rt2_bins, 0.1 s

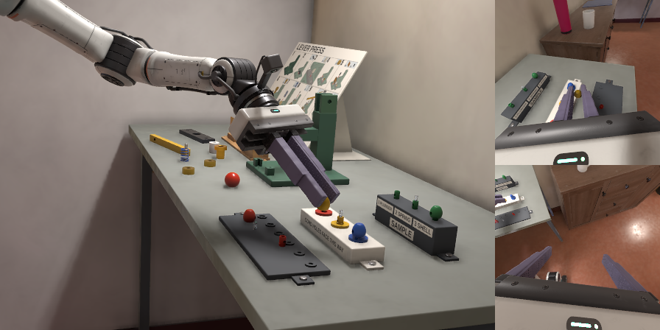R 285 -359 319, 43 -3 -90, -16 -99 -4, 128. L 636 64 82, 57 -59 -58, -72 -69 0, 19. Base. Camera 530 -786 325, -1 97 -24, 100 2 6

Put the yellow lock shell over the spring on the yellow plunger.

0 128 128 128 128 128 128 0 133 133 128 128 128 140 227 128 128 128
